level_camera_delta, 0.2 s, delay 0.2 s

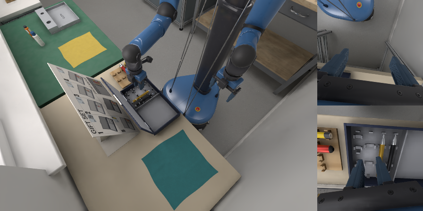R -124 677 464, 0 100 -1, 80 0 -60, 28. L 273 613 378, 0 100 0, 63 0 -78, 94. Base. Camera 754, -3 89 45, 100 3 0

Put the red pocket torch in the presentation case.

R464498552501444500500 L500500500 B500500500
